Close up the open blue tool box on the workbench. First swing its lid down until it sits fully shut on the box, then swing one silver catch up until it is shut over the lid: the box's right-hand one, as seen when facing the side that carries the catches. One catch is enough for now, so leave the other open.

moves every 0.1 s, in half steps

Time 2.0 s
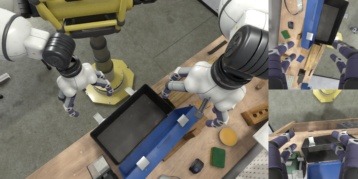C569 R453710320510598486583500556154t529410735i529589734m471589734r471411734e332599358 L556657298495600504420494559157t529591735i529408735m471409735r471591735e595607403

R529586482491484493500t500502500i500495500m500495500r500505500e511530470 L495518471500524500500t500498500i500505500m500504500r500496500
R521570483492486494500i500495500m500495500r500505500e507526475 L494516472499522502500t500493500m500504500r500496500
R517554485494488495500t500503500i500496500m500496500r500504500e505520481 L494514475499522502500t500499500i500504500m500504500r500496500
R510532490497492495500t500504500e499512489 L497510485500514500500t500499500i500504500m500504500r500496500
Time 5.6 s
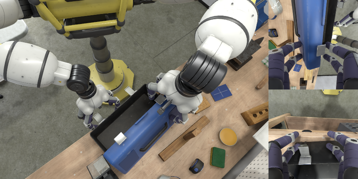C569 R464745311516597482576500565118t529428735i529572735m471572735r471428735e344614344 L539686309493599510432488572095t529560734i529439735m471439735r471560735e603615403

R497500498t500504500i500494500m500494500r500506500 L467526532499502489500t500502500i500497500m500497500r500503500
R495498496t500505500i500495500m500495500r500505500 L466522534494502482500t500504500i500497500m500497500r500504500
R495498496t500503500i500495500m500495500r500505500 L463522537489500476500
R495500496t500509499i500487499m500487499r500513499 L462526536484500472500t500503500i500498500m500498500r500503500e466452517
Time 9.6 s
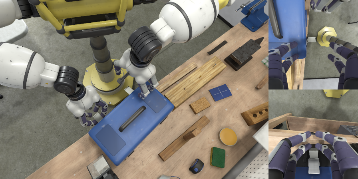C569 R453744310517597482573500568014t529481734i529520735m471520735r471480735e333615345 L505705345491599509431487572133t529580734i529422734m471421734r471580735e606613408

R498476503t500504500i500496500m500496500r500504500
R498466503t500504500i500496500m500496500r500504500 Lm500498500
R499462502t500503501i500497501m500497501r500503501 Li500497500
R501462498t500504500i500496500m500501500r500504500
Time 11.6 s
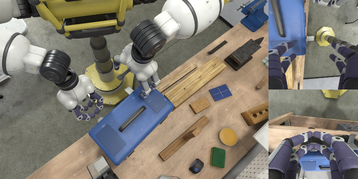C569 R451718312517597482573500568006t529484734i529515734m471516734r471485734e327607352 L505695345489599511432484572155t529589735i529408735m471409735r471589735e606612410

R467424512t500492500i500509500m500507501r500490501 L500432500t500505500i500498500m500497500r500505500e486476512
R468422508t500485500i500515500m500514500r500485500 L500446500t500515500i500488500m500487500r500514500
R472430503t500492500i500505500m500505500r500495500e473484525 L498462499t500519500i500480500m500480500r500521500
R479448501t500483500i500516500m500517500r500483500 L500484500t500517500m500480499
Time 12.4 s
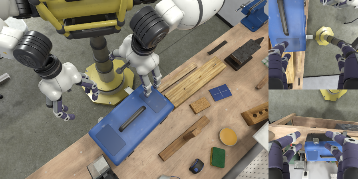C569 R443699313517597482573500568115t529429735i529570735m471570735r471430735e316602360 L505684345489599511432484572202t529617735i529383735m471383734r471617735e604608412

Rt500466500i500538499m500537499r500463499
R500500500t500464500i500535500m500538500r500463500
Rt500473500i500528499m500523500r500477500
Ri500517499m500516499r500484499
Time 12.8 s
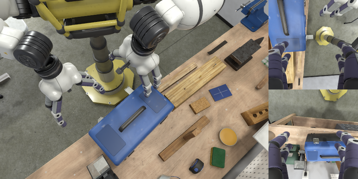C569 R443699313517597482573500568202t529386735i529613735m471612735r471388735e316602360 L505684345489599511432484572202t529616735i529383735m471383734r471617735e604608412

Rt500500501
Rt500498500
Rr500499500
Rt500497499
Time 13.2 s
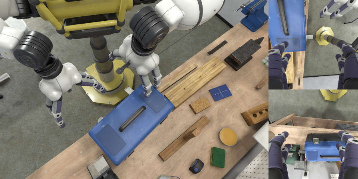C569 R443699313517597482573500568202t529383735i529617734m471617734r471383734e316602360 L505684345489599511432484572202t529616735i529383735m471383734r471617735e604608412

hold
hold
hold
hold
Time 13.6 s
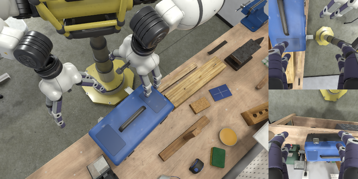C569 R443699313517597482573500568202t529383735i529617734m471617734r471383734e316602360 L505684345489599511432484572202t529616735i529383735m471383734r471617735e604608412

hold
hold
hold
hold
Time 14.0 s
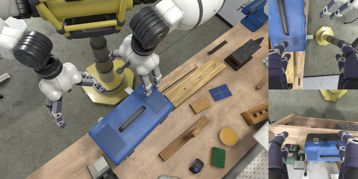C569 R443699313517597482573500568202t529383735i529617734m471617734r471383734e316602360 L505684345489599511432484572202t529616735i529383735m471383734r471617735e604608412

done
